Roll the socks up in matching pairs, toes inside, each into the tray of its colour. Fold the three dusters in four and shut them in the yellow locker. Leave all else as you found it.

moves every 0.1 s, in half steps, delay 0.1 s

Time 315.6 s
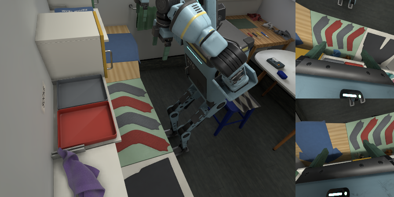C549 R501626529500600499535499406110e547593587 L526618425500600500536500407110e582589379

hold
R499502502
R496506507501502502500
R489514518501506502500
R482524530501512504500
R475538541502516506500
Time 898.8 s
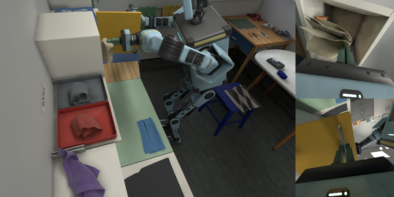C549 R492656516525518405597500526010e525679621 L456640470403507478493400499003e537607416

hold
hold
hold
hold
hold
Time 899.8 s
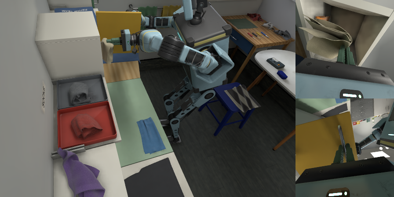C549 R492656516525518405597500526010e525679621 L456640470403507478493400499003e537607416

L436492490498498509500e486514515
L421496486498496507500e483516520
L421498486499496504500e481516527
L422500483499496502500
L424500483499494502500
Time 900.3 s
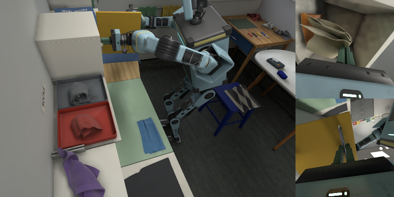C549 R492656516525518405597500526010e525679621 L440638467403502475498400500003e533611420

L428500482501494502500
L432500483501496502500
L434502480500498500500e485520525
L436502479499498498500
L440502480
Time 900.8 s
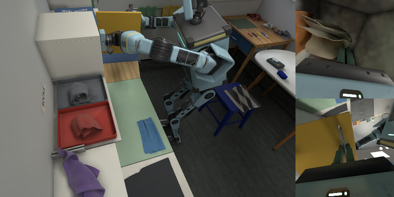C549 R492656516525518405597500526010e525679621 L421638462404500471500400500003e527618427

L442502480
L447502482502498499500
L454502485
L466504489
L477506492499498498500
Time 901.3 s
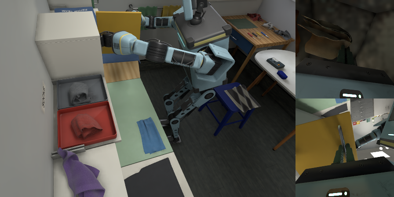C549 R492656516525518405597500526010e525679621 L407638457405501469499400499003e523625435

L493510496500498494500
L505518503503500491500
L512522505503500489500e505488494
L514522506503500489500
L516520506503500491500
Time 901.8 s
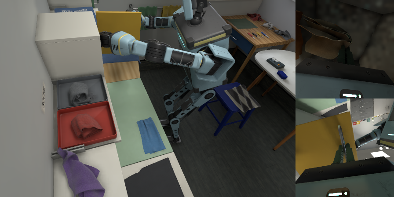C549 R492656516525518405597500526010e525679621 L404641456405507468494400498003e523626437

L518518505503500491500
L520514504503500491500
L523514506502500491500
L523516508502500491500
L523514508503500491500
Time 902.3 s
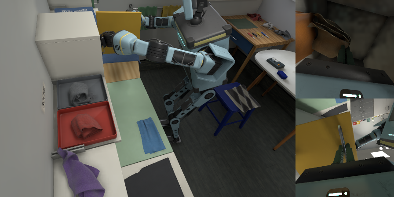C549 R492656516525518405597500526010e525678621 L410647458406517469484401495003e524624433

L521514508503500491500
L521516506503500489500
L521518506503500489500
L519518507503500491500
L519520509503500491500e502490499
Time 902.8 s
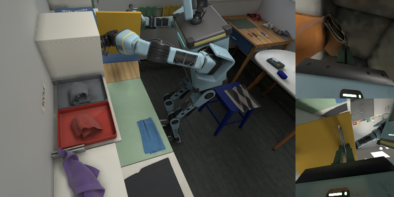C549 R492656516525518405597500526010e525678621 L417651460408526469475404492003e526622430

L519518509503500491500
L512510505502500493500
hold
L499500498
hold
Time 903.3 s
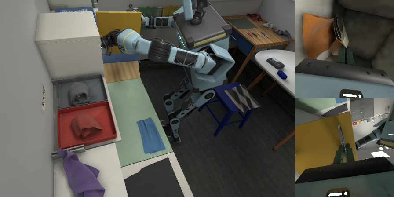C549 R492656516525518405597500526010e525679621 L420654462410533470469405490003e526620429

hold
L507510504501500496500
L517518508503500489500
L521520508502500487500
L519518507503500489500
L517520508505500488500
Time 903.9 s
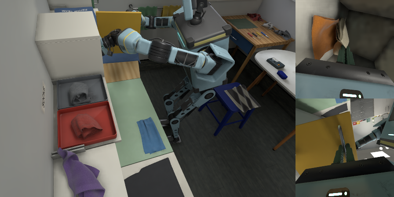C549 R492656516525518405597500526010e525679621 L424657463413539471463408488003e527620428

L517520508505500488500
L516518506503500489500
L516518506503500489500
L514518506503500489500
L514518506503500489500
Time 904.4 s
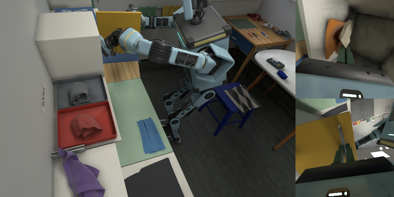C549 R492656516525518405597500526010e525679621 L428662465417548472454413485003e527620427

L514516504503500491500
L511514503503500491500
L507508502
hold
hold
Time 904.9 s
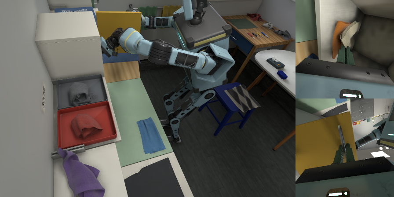C549 R492656516525518405597500526010e525679621 L432665466421556474447417483003e527620426

hold
L500506500501500498500
L504510501501498496500
L504508501503498495500
L505506503503500495510
L502504499501500498505
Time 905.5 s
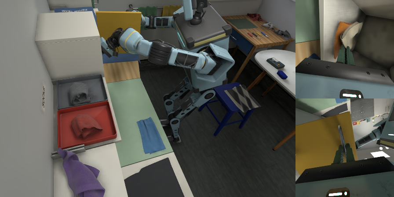C549 R491656516525518405597500526010e525679621 L433667466423558474445418481003e527621426

L502502499500500500503
hold
hold
hold
L498500501500500500506
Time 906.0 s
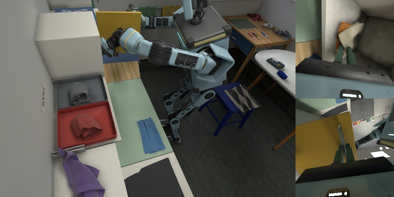C549 R492656516525518405597500526010e525679621 L433667466423559474445419481012e527621426

L500498500
L502498501500500500503
L509494502
L518490503500502500503e507484494
L526484505499502502500e513478488
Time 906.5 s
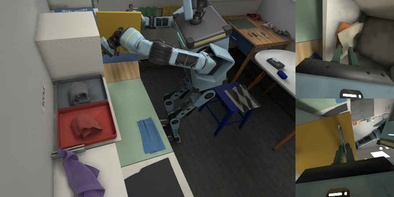C549 R491656516525518405597500526010e525679621 L435666467423559474445419481024e527620425

L533482507499504502508e512478486
L535482506499504502500e514480483
L533466505500506506508
L537472504497506505500
L536464502498506507500
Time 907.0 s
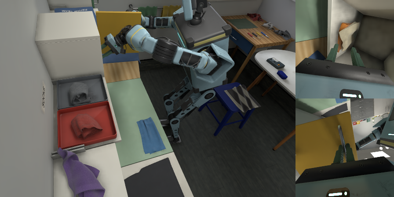C549 R491656516525518405597500525010e525679621 L444660469420555477447417485040e531614421

L523478501
hold
hold
hold
L523512493496510493506
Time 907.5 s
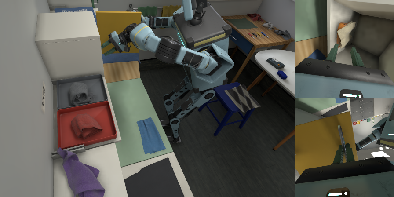C549 R491656516525518405597500525010e525679621 L448656469418553478449415486040e534611418

L549524483494520485513
L558528477493522483500e532492447
L557532475490522482507
L555532473490522482500
L554536470492522481500
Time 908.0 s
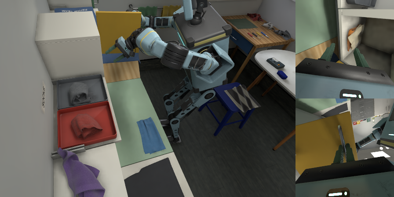C549 R491656516525518405597500525010e525679621 L462662464423563489437423502060e540610407

L554538463492522481500
L553540461490524482500
L553542455491524484500e545512447
L554544451491522484500
L556546448492522481500
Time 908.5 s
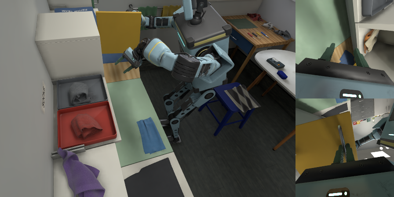C549 R491656516525518405597500525010e525679621 L477673453433574499428435523060e551613392

L555550446492522481500
L554552442490522482500
L554552442490522482500
L551552441490522482500e555548454
L549554442490522482500
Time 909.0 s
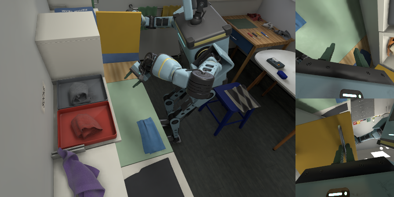C549 R491656516525518405597500525010e525679621 L493687438446584506426450544060e566621378

L548554444493522483500e554550465
L546552445493522483500e554550470
L546556445490524482500e549540477
L543556448490524482500e542534486
L542556450490522482500e536536487
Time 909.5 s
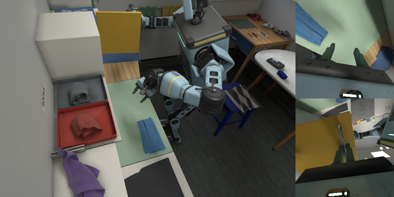C549 R491656516525518405597500525010e525679621 L506702423463592509430466563060e581634368

L541558448490522482500e536530487
L541558448491522484500e529526493
L539558449491522484500e525526495
L539562449490524482500
L538560451490522482500
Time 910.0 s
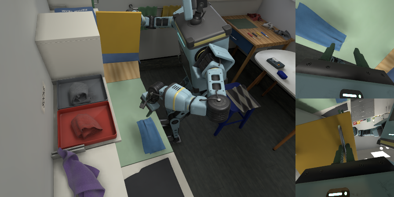C549 R491656516525518405597500525010e525679621 L518718409480598507441482579060e590642366

L536562452491522484500
L533564450493522483500
L535564448492522481500
L530558454491522484500
L519538472493514492500
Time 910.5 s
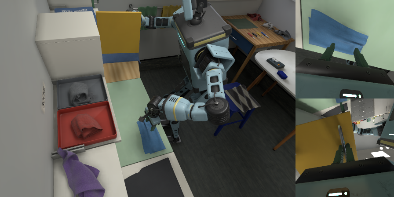C549 R491656516525518405597500525010e525679621 L528735396498600502458497591060e592646365

hold
L500500500500500500500
L498500501
hold
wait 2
L500516500
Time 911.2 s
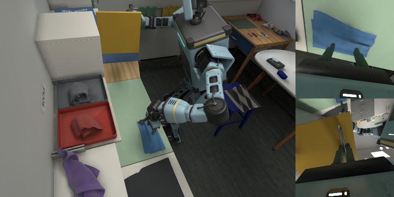C549 R491656516525518405597500525010e525679621 L529738393500600500462500592060e591647365

L501532498500502500500e494516502
L503538497
L503536497500502500497
L501536498500502500497
L502534499500502500500
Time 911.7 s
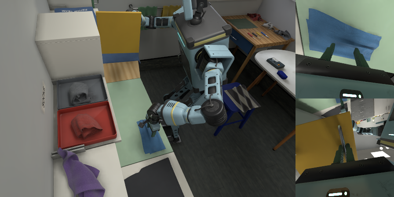C549 R491656516525518405597500525010e525679621 L530746393500600500463500593058e589650366

L502522499
hold
hold
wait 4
L500502500
L500504500
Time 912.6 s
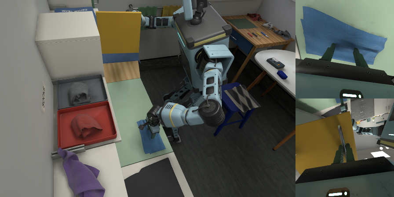C549 R491656516525518405597500525010e525679621 L530750393500600500464500593057e587651366

hold
L498504499
hold
L500502500
L500502500
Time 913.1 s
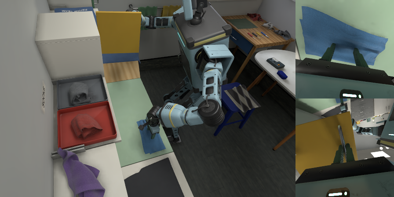C549 R491656516525518405597500525010e525679621 L530751393500600500464500593057e587652366

L500504500500500500490
L498504499500500500490
hold
L500502500500500500504
L500504500
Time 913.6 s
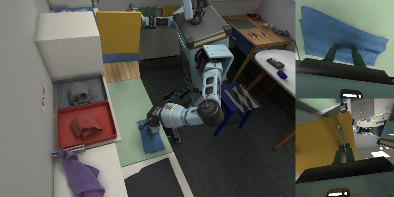C549 R491656516525518405597500525010e525679621 L530752393500600500464500593047e586652366

hold
L500502500500500500490
L500502500500500500490
L500504500
L498504499500500500503
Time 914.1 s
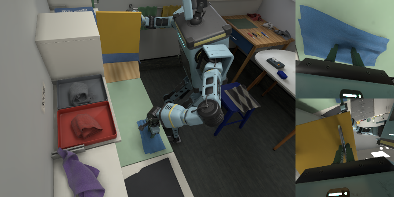C549 R491656516525518405597500525010e525679621 L530752393500600500464500593041e586652366

L499504498500500500494
L500504500500500500490
hold
L500504500500500500503
L500504500499500498494
